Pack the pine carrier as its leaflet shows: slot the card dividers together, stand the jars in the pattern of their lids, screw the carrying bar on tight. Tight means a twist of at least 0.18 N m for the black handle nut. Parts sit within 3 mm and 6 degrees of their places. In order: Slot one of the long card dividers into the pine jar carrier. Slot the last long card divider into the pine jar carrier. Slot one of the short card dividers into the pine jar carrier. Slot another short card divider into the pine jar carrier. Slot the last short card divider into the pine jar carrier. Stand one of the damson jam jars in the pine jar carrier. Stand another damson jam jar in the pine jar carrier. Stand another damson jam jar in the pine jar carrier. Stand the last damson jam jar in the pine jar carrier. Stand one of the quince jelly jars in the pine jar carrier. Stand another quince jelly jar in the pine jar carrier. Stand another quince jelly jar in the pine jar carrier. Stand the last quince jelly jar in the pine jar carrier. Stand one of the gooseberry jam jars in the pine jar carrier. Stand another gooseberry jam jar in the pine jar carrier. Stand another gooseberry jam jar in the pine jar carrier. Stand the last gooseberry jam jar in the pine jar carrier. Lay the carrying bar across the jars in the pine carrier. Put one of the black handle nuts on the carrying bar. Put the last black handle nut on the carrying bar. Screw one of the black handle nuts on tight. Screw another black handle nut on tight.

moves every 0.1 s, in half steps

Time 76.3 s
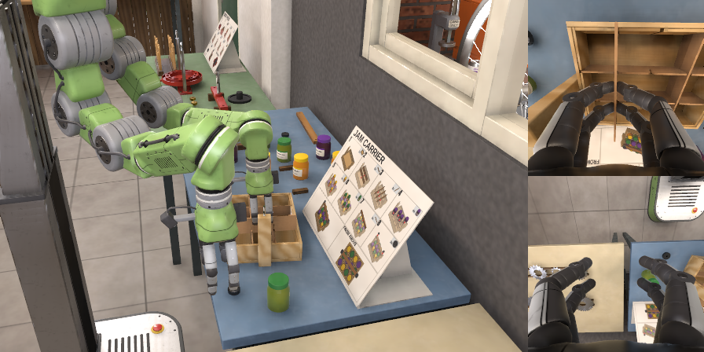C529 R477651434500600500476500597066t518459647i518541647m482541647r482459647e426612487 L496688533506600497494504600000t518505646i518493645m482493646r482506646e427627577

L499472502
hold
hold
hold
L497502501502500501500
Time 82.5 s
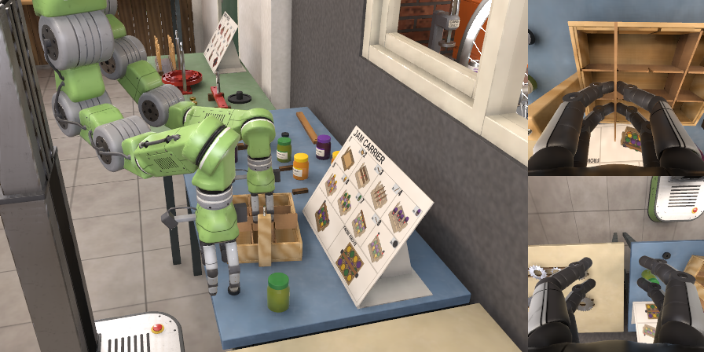C529 R477651434500600500476500597066t518459647i518541647m482541647r482459647e426612487 L496687533505600498494502600000t519505645i518493645m482493646r482506646e428626576

hold
L496500503
L497502501501502498500
L497502501
L497502501
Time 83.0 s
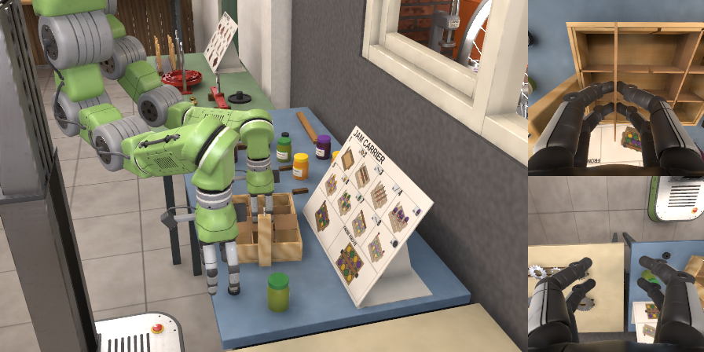C529 R477651434500600500476500597066t518459647i518541647m482541647r482459647e426612487 L496688533505600498495502600000t519505646i518493645m482493646r482506646e427626576

hold
L497504501
L499508502
hold
hold
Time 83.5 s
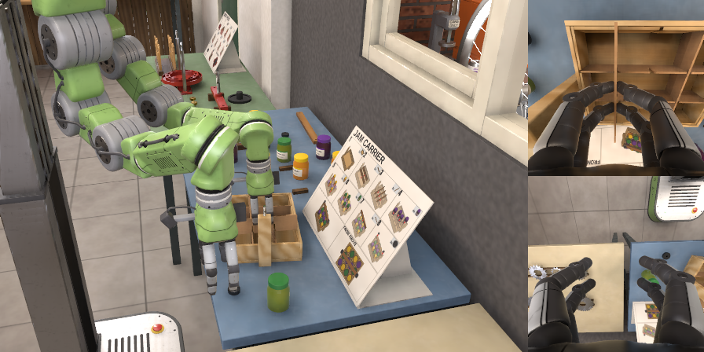C529 R477651434500600500476500597066t518459647i518541647m482541647r482459647e426612487 L496689533506600498495502600000t519505646i518493645m482493646r482506646e427626576

L496502503
hold
hold
L496494503
L496486503
Li499534477m499536476r499463473
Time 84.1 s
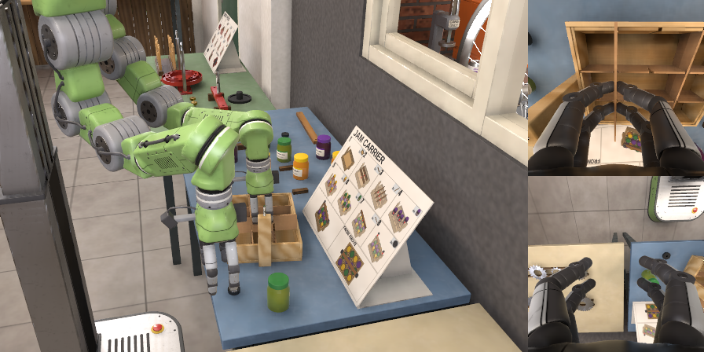C529 R477651434500600500476500597066t518459647i518541647m482541647r482459647e426612487 L496688533506600498494502600000t519505645i518493645m482493646r482506646e427627577

L499494502
hold
L497496501
hold
L499498502499500502500
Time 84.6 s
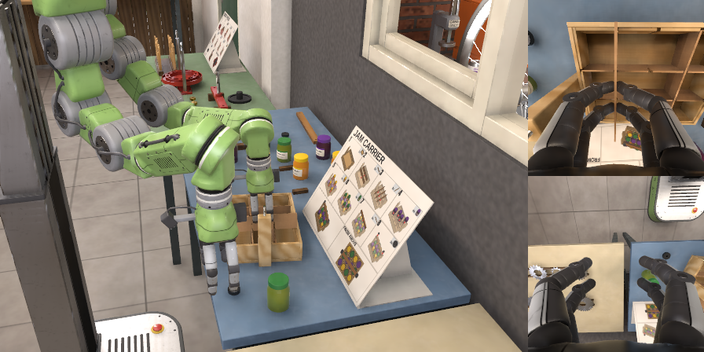C529 R477651434500600500476500597066t518459647i518541647m482541647r482459647e426612487 L496687533505600498494502600000t519505645i518493645m482493646r482506646e427626576

hold
L498500504
L496502503
L497502501
L497502501
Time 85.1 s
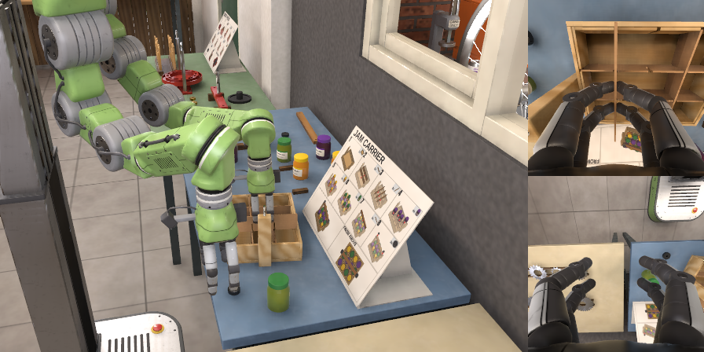C529 R477651434500600500476500597066t518459647i518541647m482541647r482459647e426612487 L496688533504600498494502600000t519505645i518493645m482493646r482506646e428626576

L496504503
L496508503
hold
hold
L497500501
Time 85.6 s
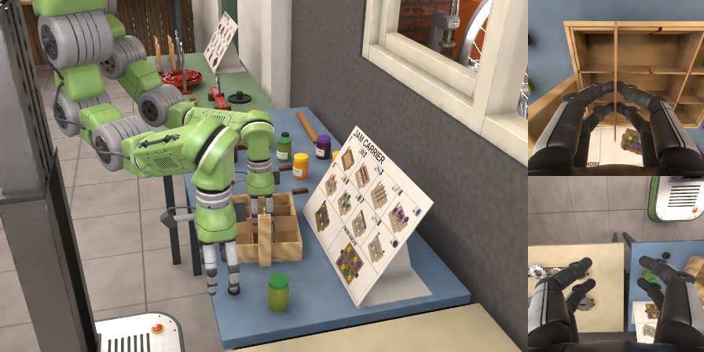C529 R477651434500600500476500597066t518459647i518541647m482541647r482459647e426612487 L496689533505600498494502600000t519505645i518493645m482493646r482506646e428626577

hold
L497500501
L497512501
L497526501
L497534501
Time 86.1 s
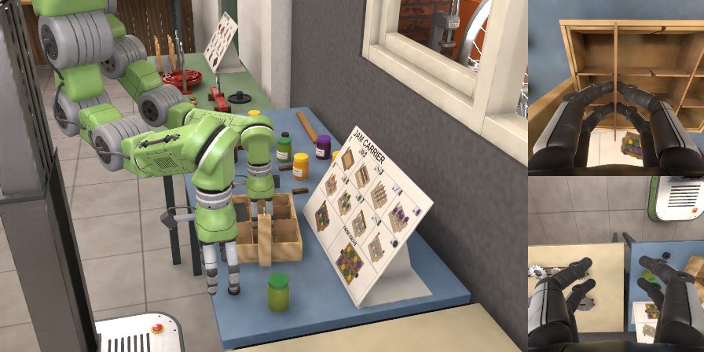C529 R477651434500600500476500597066t518459647i518541647m482541647r482459647e426612487 L496692533504600498494502600000t519505645i518493645m482493646r482506646e428626576

L499536502
L496532503
L496522503
L497510501
hold
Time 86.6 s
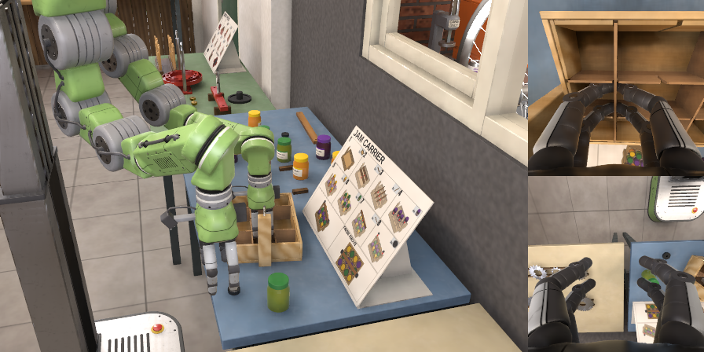C529 R477651434500600500476500597066t518459647i518541647m482541647r482459647e426612487 L496699533504600498494502600000t519505645i518493645m482493646r482506646e429625576

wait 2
Lt500481489i499527484m499529483r499470480
L498502504t500493497i500510496m500511496r500489495
Lt500501500i500500501m500499500r500501500
Lt500501500i500499500r500501500
L496502503t500501500i500499500m500499500r500501500
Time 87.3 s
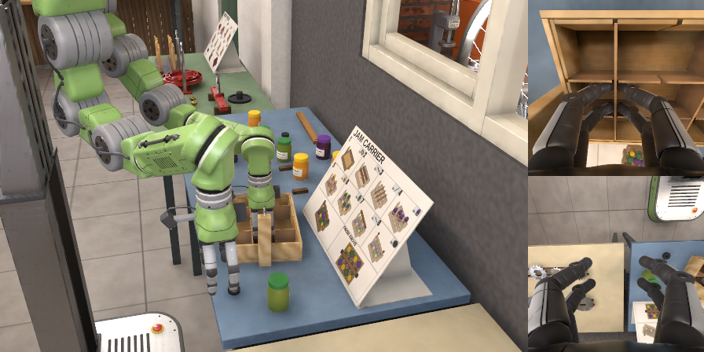C529 R477651434500600500476500597066t518459647i518541647m482541647r482459647e426612487 L496699533504600498494502600001t519507646i518491646m482491647r482508647e429625576

L496498503t500502499i500498499m500498499r500501499
L496476503t500506500i500495500m500494500r500507500
L496452503499500502500t500513500i500486500m500487499r500514499
L492440507t500512501i500487501m500488500r500512500
L488442516501500503500i500492501m500493500
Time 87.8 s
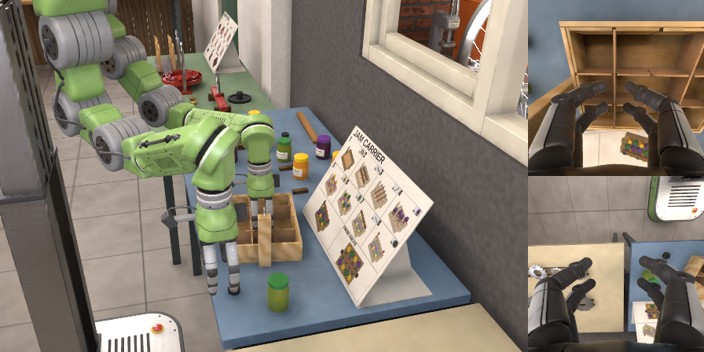C529 R477651434500600500476500597066t518459647i518541647m482541647r482459647e426612487 L495690534504600497494503600026t519520646i518478646m482480646r482520646e428627577

L474450536501502503500i500499501r500503501
L461458557501508503500
L447472577500518504500
L440480591500526504500
L439486599500528504500
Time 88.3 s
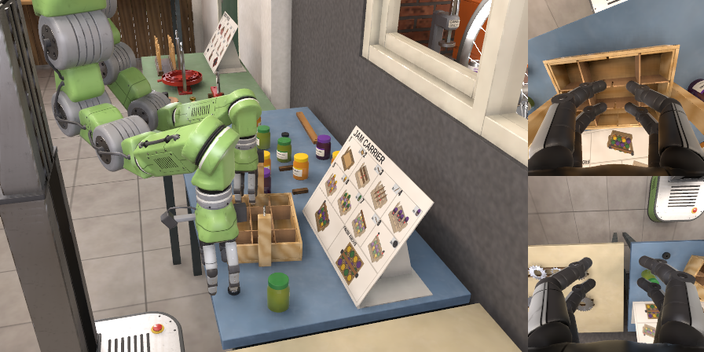C529 R477651434500600500476500597066t518459647i518541647m482541647r482459647e426612487 L483681553502600496509504600027t519521647i518479647m482479646r482522647e417635588

L442488601500530504500e449530551
L448492604502530505500e453524546
L456496605502530505500
L465500610500530504500
L470502612500528504500
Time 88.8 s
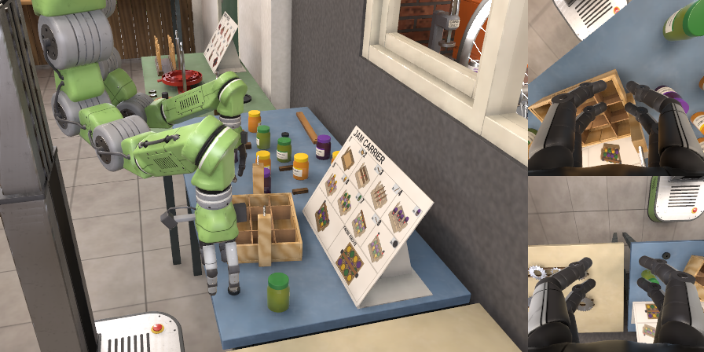C529 R477651434500600500476500597066t518459647i518541647m482541647r482459647e426612487 L472679581498600495535505593027t519521647i518479647m482479646r482522647e403641601

L476504613500528504500
L482506616500530504500
L484508617501530503500
L485508615501528503500
L485506615501528503500
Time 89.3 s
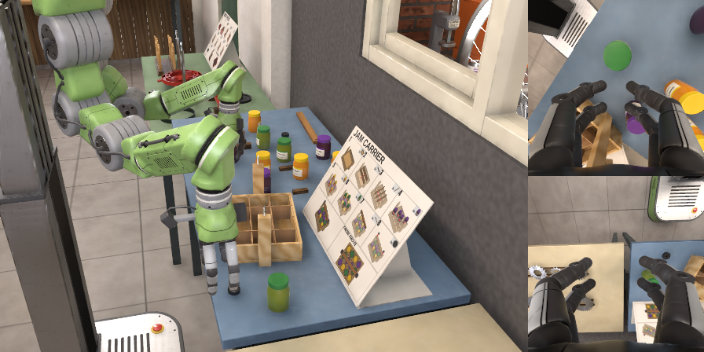C529 R477651434500600500476500597066t518459647i518541647m482541647r482459647e426612487 L468681611494600495558508581027t519521647i518479647m482479646r482522647e398640608

L484506617500528504500
L482506616498530504500
L479504617499530502500
L477504616499528502500
L476504615499528502500
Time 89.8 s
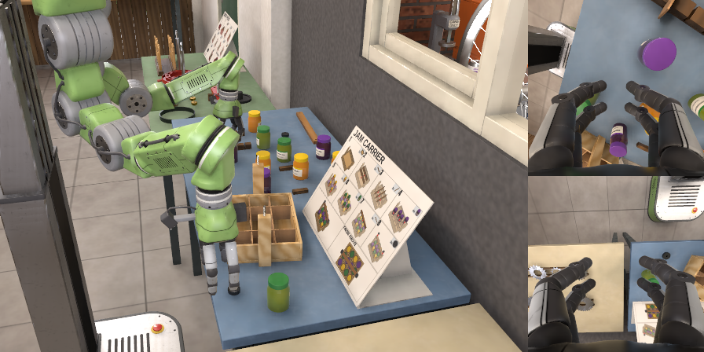C529 R477651434500600500476500597066t518459647i518541647m482541647r482459647e426612487 L464682641490599494577511563027t519521647i518479647m482479646r482522647e400636615

L473504616499530502500
L474504614499530502500
L472506613498532504500
L472506613498532504500
L471508615499532502500
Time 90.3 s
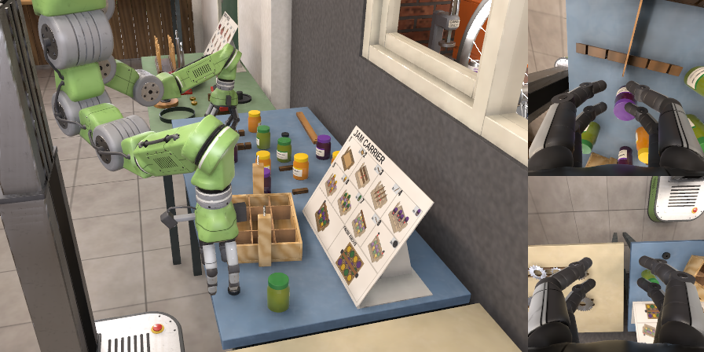C529 R477651434500600500476500597066t518459647i518541647m482541647r482459647e426612487 L457684671486599494591515538027t519521647i518479647m482479646r482522647e405631627

L471512610499530502500
L473516602499522502500
L475522588501514503500
L481528562
L490528535
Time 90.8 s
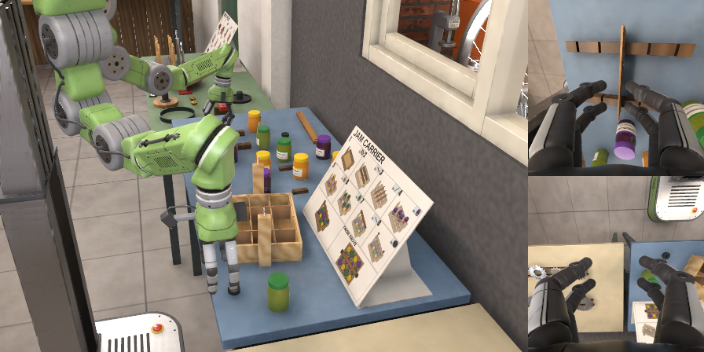C529 R477651435500600500476500597066t518459647i518541647m482541647r482459647e426612487 L452690693483598495595517524027t519521647i518479647m482479646r482522647e409628640

L495518515
hold
hold
hold
L498500499
hold
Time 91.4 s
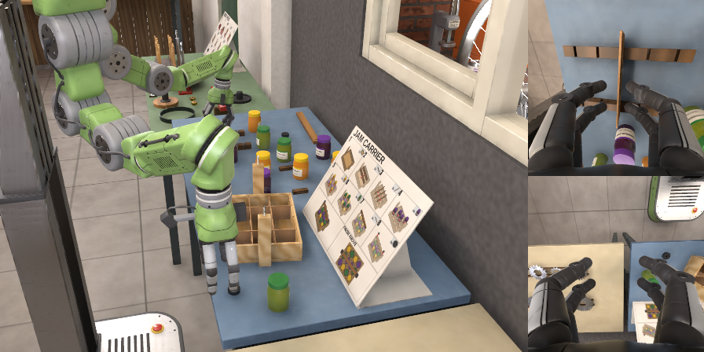C529 R477651434500600500476500597066t518459647i518541647m482541647r482459647e426612487 L452692694484599496595517524027t519521647i518479647m482479646r482522647e409628640

L498502499
hold
L499500497
Le503484504
hold
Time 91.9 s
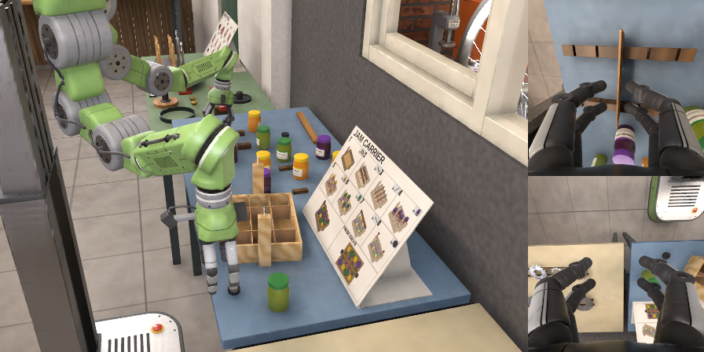C529 R477651434500600500476500597066t518459647i518541647m482541647r482459647e426612487 L452692694484599496595517525027t519521647i518479647m482479646r482522647e410628640

hold
L497514501t500495500i500505500m500504500r500495500
L497528501
L498530499t500495500i500505500m500504500r500494500
L500526500t500495500i500505500m500504500r500494500
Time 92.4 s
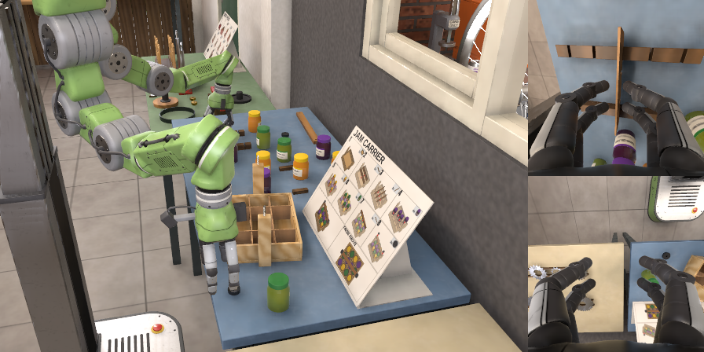C529 R477651434500600500476500597066t518459647i518541647m482541647r482459647e426612487 L452697694483599496595517524018t519517647i518483647m482482646r482517647e410629641

L500518500t500495500i500505500m500504500r500494500
L498508499t500495500i500505500m500504500r500494500
Lt500495500i500505500m500504500r500494500
Lt500495500i500505500m500504500r500494500
L497500501t500495500i500505500m500504500r500494500
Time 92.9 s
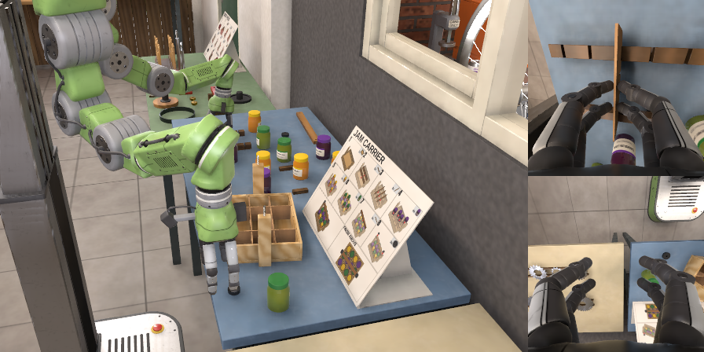C529 R477651434500600500476500597066t518459647i518541647m482541647r482459647e426612487 L452699694484599496595517524003t519509647i518490647m482488646r482509647e410629641

Lt500495500i500506500m500504500
L498500499t500501500i500501499m500504500r500499499
Lt500495498i500509496m500506498r500491496
Lt500484491i500523487m500520489r500477487
Lt500475485i500535478m500532480r500465477
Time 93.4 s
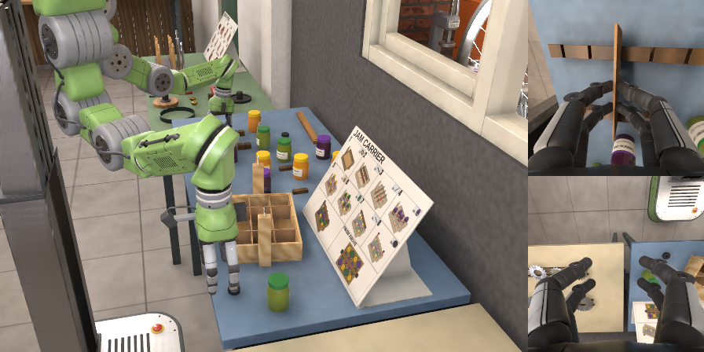C529 R477651434500600500476500597066t518459647i518541647m482541647r482459647e426612487 L452699694484599496595517525000t519506646i518492647m482491646r482506647e410629641

L497494501t500473483i500539473m500535476r500462472
L497486501r500463473
L496476498t500475484
L496470498
L498470499
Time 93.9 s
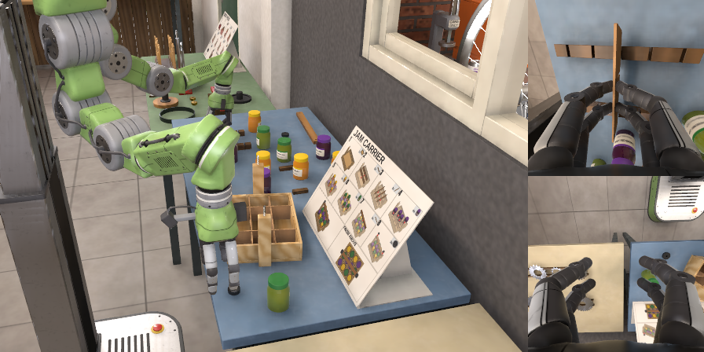C529 R477651434500600500476500597066t518459647i518541647m482541647r482459647e426612487 L452695694484599496596516525000t519505646i518492646m482492646r482504646e409629640

L498474499
hold
hold
L500498500
hold
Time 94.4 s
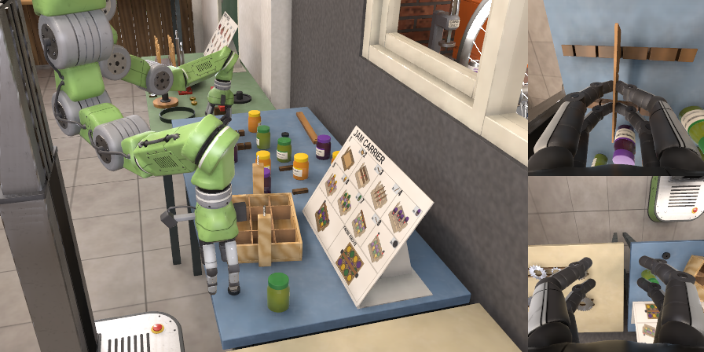C529 R477651434500600500476500597066t518459647i518541647m482541647r482459647e426612487 L452692694484599496595517525000t519505646i518492646m482492646r482504646e410628640

L498494499
L499472493
L502448483
L508434464502494501500
L516432443502486501500
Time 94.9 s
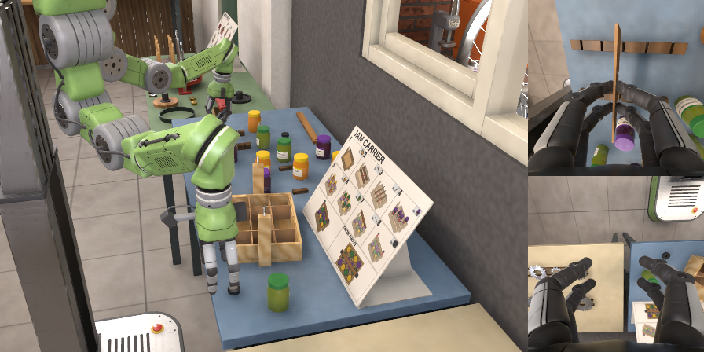C529 R477651435500600500476500597066t518459647i518541647m482541647r482459647e426612487 L453683690484599497595516526000t519505646i518492646m482492646r482504646e409626638

L524438423500476500500
L529450407499470502500
L533462400499468502500
L536474398500466500500
L536482398500466500500
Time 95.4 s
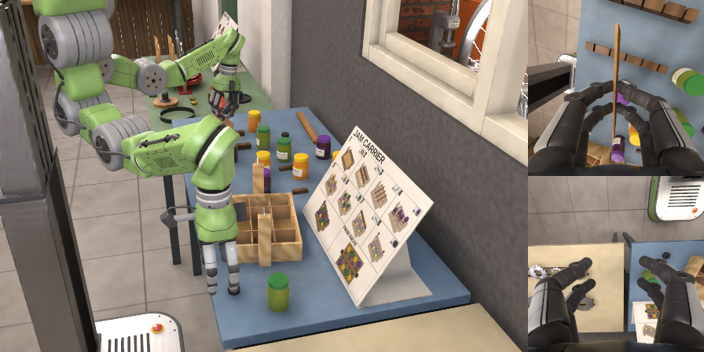C529 R477651434500600500476500597066t518459647i518541647m482541647r482459647e426612487 L461670666486599495585515550000t519505646i518492646m482492646r482504646e408623627

L534484397500468500500
L533486394500470500500m500535476r500464475
L527486393498470499500
L519484392498470499500
L508482391500470500500
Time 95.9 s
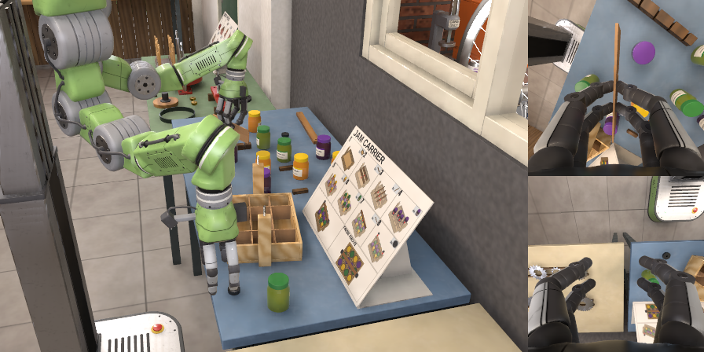C529 R477651434500600500476500597066t518459647i518541647m482541647r482459647e426612487 L469666638488599492568514572000t519505646i518493646m482492646r482504646e406622617

L498482390500470500500
L491480391498472499500
L484480390498472499500
L482482391500472500500
L483486392500472500500
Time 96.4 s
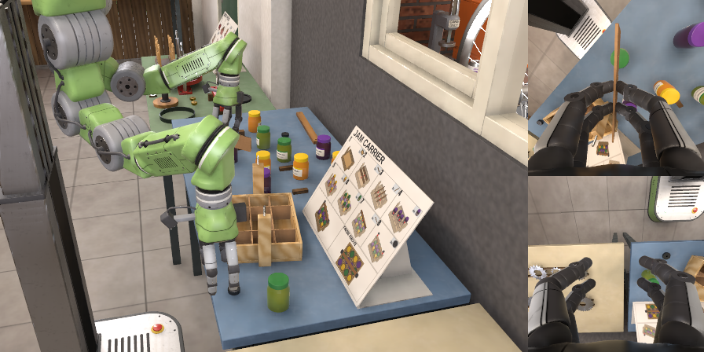C529 R477651434500600500476500597066t518459647i518541647m482541647r482459647e426612487 L467661608491599491547512588000t519505646i518493646m482492646r482504646e399621609

L486490391501472498500
L495496391499470497500
L506504392498470499500
L525514399500470500500
L539526406501470498500
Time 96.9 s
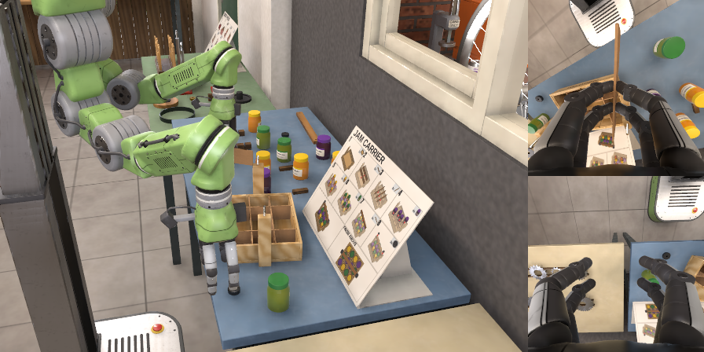C529 R477651434500600500476500597066t518459647i518541647m482541647r482459647e426612487 L468661579495599491522510597000t519505646i518493646m482492646r482504646e401625602

L553536414499470497500
L562544423499472497500
L566546428500472496500
L567546430500472496500
L564550436500480496500
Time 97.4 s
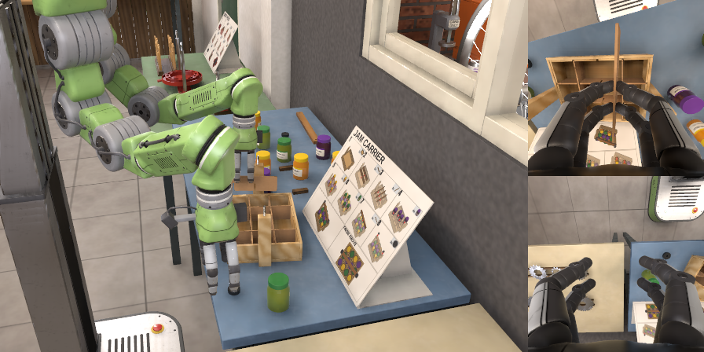C529 R477651434500600500476500597066t518459647i518541647m482541647r482459647e426612487 L485673558498600492496508600000t519505646i518493646m482492646r482504646e418633591

L558552444500490496500
L540550459
L522542477497498496500
L509524491
Le495474502
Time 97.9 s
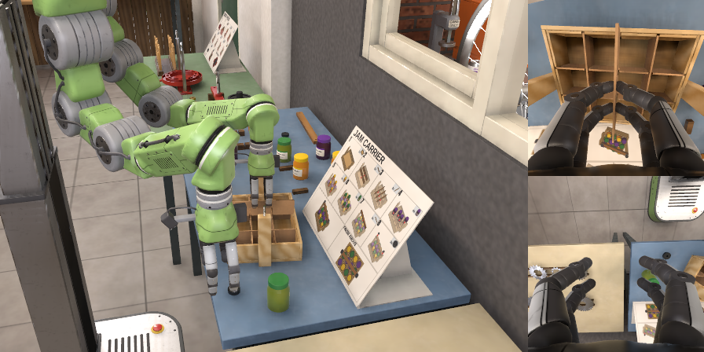C529 R477651434500600500476500597066t518459647i518541647m482541647r482459647e426612487 L495685548499600493491507599000t519505646i518493646m482492645r482504646e425630586

Le494476504
L496500503499500497500
hold
hold
hold
hold
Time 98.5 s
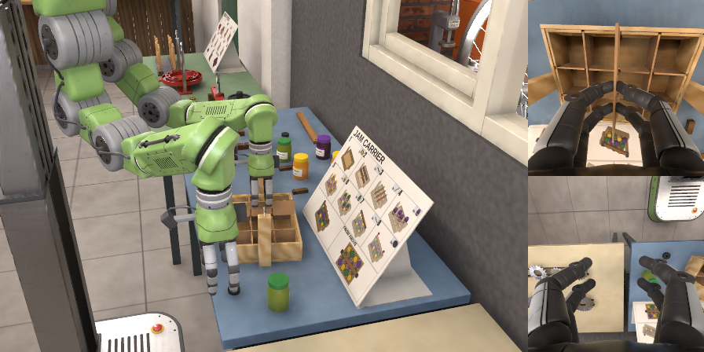C529 R477651434500600500476500597066t518459647i518541647m482541647r482459647e426612487 L495685548501600492491508599000t519505646i518493646m482492645r482504646e425631586

L498496504
hold
hold
hold
L497502501
L497506501
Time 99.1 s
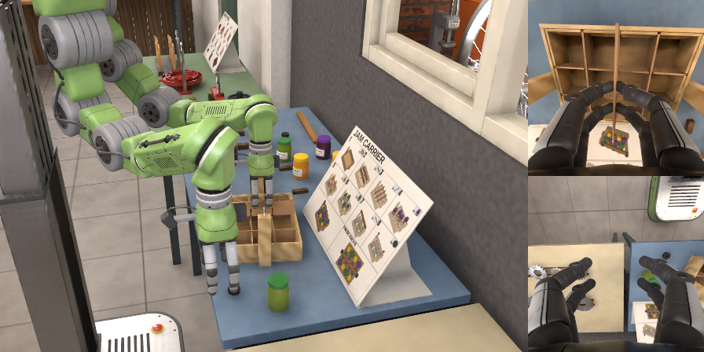C529 R477651434500600500476500597066t518459647i518541647m482541647r482459647e426612487 L495686548501600492491508599000t519505646i518493646m482492645r482504646e425631586

L497508501
L499508502
L497506501
hold
L497500501
L499500502
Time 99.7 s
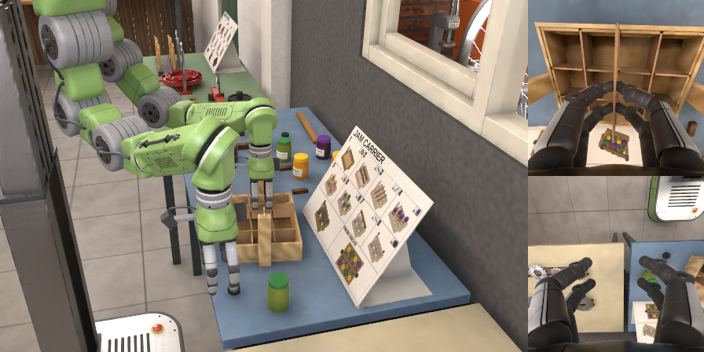C529 R477651434500600500476500597066t518459647i518541647m482541647r482459647e426612487 L495687548501600492491508599000t519505646i518493646m482492645r482504646e425631586

L498504504
L496508503
hold
L497502501
hold
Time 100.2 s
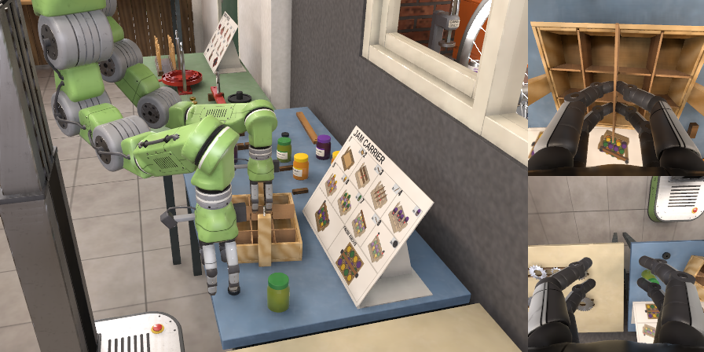C529 R477651434500600500476500597066t518459647i518541647m482541647r482459647e426612487 L495689548501600492491508599000t519505646i518493646m482492645r482504646e424631586

hold
L497512501
L497528501
L497536501
L497536501
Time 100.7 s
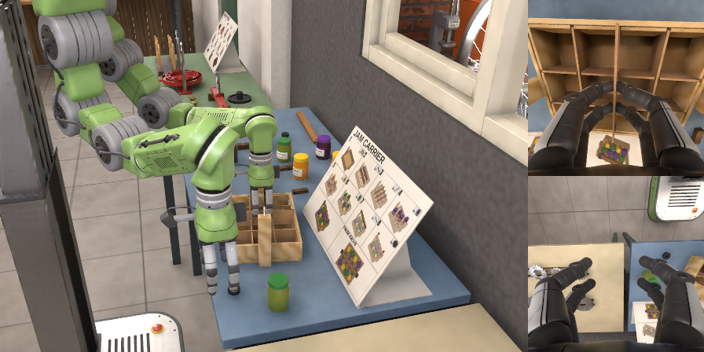C529 R477651434500600500476500597066t518459647i518541647m482541647r482459647e426612487 L495694548500600492491508599000t519505646i518493646m482492645r482504646e425632586

L499530502
L497522501
L496510503
Lm500535475r500465476
L497502501
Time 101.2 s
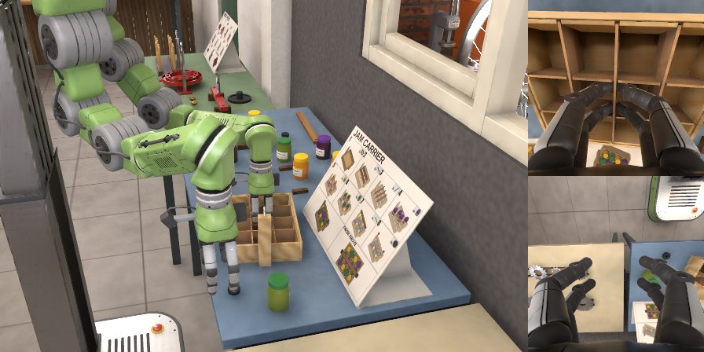C529 R477651434500600500476500597066t518459647i518541647m482541647r482459647e426612487 L495699548501600492491508599000t519505646i518493646m482492645r482504646e425632586

hold
Lt500481489i500530482m500528483r500472483
Lt500493497i500511496m500510496r500490496
L496500503t500501500i500499500m500499500r500501500
Lt500501500m500499500
Lt500501499i500499499m500499499r500501499
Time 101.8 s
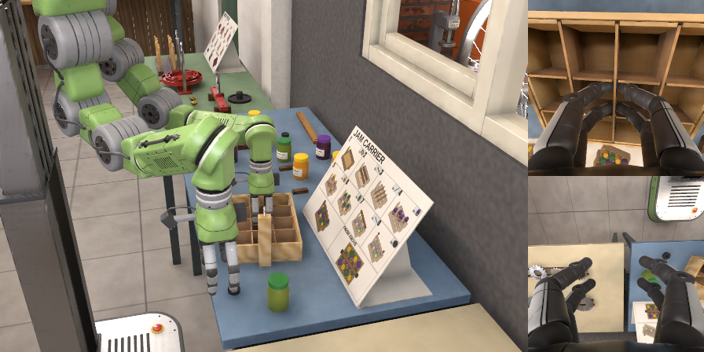C529 R477651434500600500476500597066t518459647i518541647m482541647r482459647e426612487 L495699548501600492491508599001t519507646i518490647m482490646r482507647e425632586

Lt500502500i500499500m500499500r500502500
L497496501t500506500i500495500m500495500r500507500
L497476501502500501500t500513501i500488500m500487501r500515500
L497454501t500516501i500484500m500483501r500517500
L494442504t500517500i500483500m500481501r500518500
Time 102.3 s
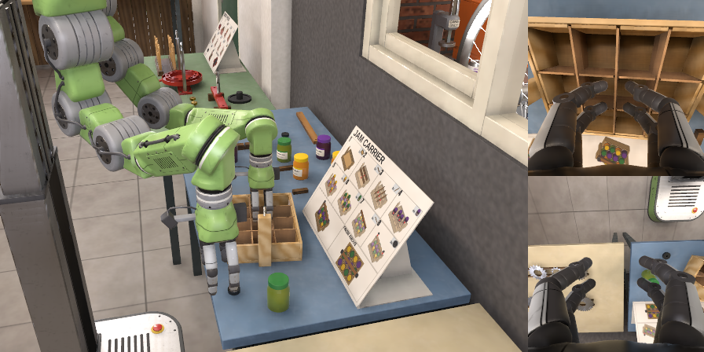C529 R477651434500600500476500597066t518459647i518541647m482541647r482459647e426612487 L495693548500600493491507599029t519522647i518478647m482476647r482522647e425632586

L487442509503500499500t500517500i500482500m500481500r500518500
L472452517t500516500i500484500m500483500r500517500
L456462527502500501500m500490500
L439472548m500497500
L431480564504500502500
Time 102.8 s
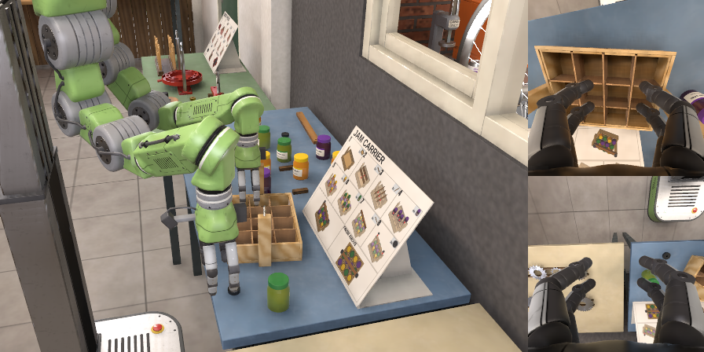C529 R477651434500600500476500597066t518459647i518541647m482541647r482459647e426612487 L484682556501600494491506599065t519540647i518460647m482459647r482540647e416636590

L434486581
L447488592
L461492599
L474494605503500504500
L481496608
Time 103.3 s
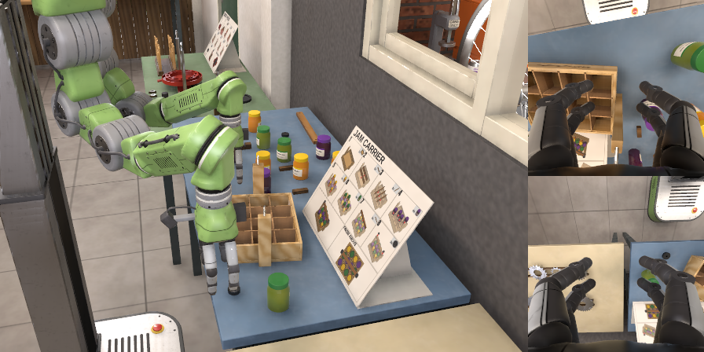C529 R477651434500600500476500597066t518459647i518541647m482541647r482459647e426612487 L473679582501600495491505599065t519541647i518460647m482459647r482541647e402640601

L484498608504500502500
L485500608
L487498609504500500500
L487496609504500500500
L487496609
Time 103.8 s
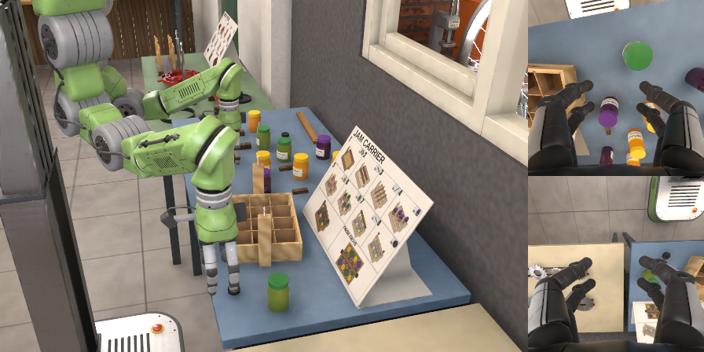C529 R477651434500600500476500597066t518459647i518541647m482541647r482459647e426612487 L471678610501600496491504600065t519541647i518460647m482459647r482541647e397640608

L487498609504500502500
L487500609
L487500609504500500500
L487502609
L487502609504500500500
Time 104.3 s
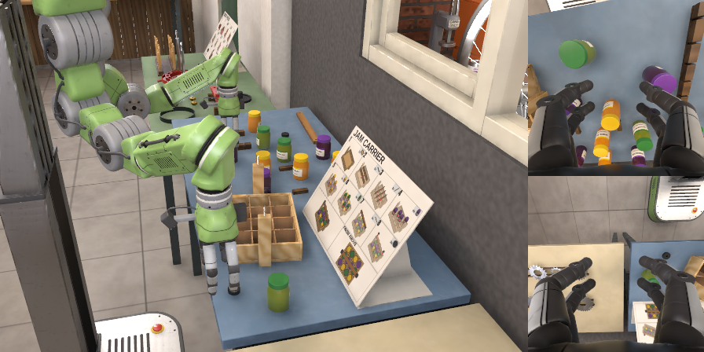C529 R477651434500600500476500597066t518459647i518541647m482541647r482459647e426612487 L468679639500600498491502600065t519541647i518460647m482459647r482541647e398638614

L488504607
L489510592504500502500
L490516575
L494524550
L496526527
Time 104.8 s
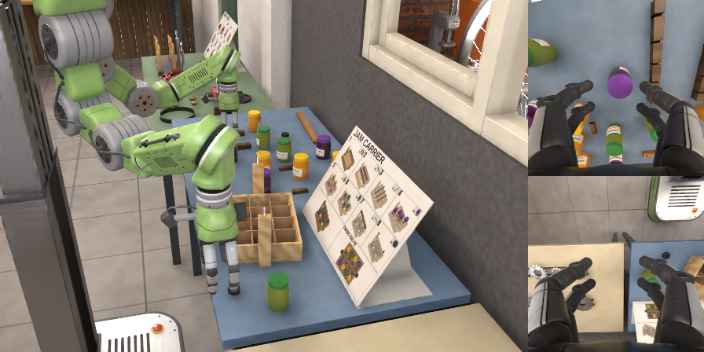C529 R477651434500600500476500597066t518459647i518541647m482541647r482459647e426612487 L467683658499600499491501600065t519541647i518460647m482459647r482541647e402638621

L497518512
hold
hold
hold
L496514503t500497500i500503500m500503500r500497500
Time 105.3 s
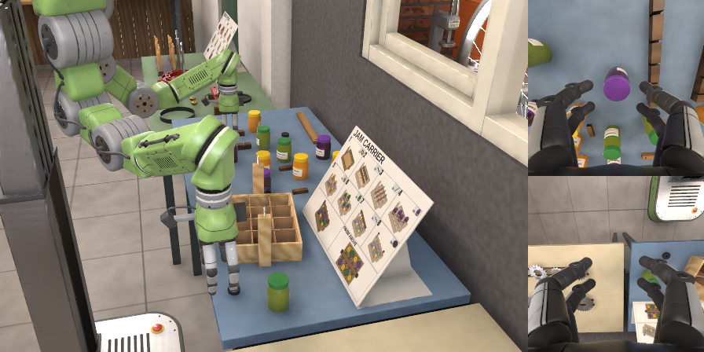C529 R477651434500600500476500597066t518459647i518541647m482541647r482459647e426612487 L467685659500600500491500600065t519541647i518460647m482459647r482541647e402638621

L496528505t500492500i500508500m500508500r500492500
L496532503t500488500i500512500m500512500r500488500
L497526501501500498500t500488500i500512500m500512500r500488500
L498518499t500487500i500512500m500513500r500488500
L498510499t500496499i500504499m500505499r500496499
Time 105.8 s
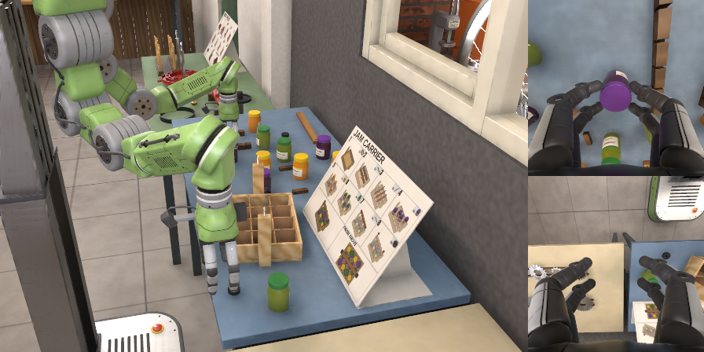C529 R477651434500600500476500597066t518459647i518541647m482541647r482459647e426612487 L466692659500600500491500600033t519524647i518475647m482475647r482526647e401640621

L497502501t500487496i500517495m500518495r500483495
Lt500480492i500529489m500528489r500472489
Lt500478492i500530488m500529488r500472489
Lt500484494i500523492m500521492r500479493
L497492501i500521492m500519492r500481493
